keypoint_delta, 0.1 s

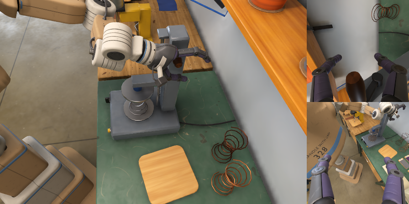R -379 212 8, 17 64 75, 94 12 -32, 126, tips 0 -74 146, 0 74 147. L 128 414 398, 86 49 14, -50 86 4, 80, tips 0 49 146, 0 -48 146. Camera 825, 2 83 56, 100 -3 0

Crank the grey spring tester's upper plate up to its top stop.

R500500500500500499500500500 L504496507496504494498505513t500499500i500500500
